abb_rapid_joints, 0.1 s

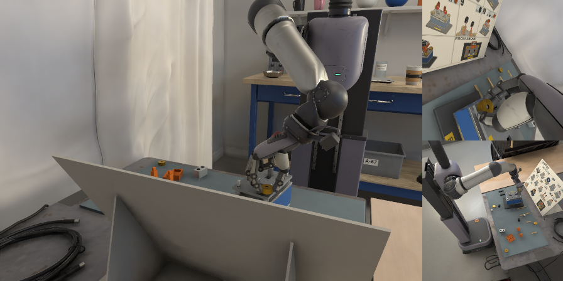R joints 107 -1 40 70 99 78 -42, 559 -48 872, 1 0 -100, 27 -96 0, 18, tips 13 24 104, 21 53 106, 5 55 105, -8 36 47. Torso joints 775. Base. Camera 1099 101 1146, -85 -43 -31, -45 89 0
MoveAbsJ [106.8,-1.5,40.3,70.4,99.4,78.2,-42.4], vmax, fine, tool0;
g_MoveTo 17.6;
Set_thumb [12.8,23.9,104.1];
Set_index [20.5,53.3,105.7];
Set_middle [5.5,55.0,105.2];
Set_ring [-8.1,35.7,46.5];
Set_torso [775.4];
Set_base [0.0,0.0,0.0];

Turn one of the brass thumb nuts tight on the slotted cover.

MoveAbsJ [103.9,-3.4,41.1,62.9,104.4,84.0,-38.3], vmax, fine, tool0;
g_MoveTo 3.0;
Set_thumb [13.8,26.9,103.1];
Set_index [20.5,51.2,104.7];
Set_middle [5.5,53.0,104.2];
Set_ring [-8.1,35.7,46.4];
Set_base [0.1,0.0,0.0];
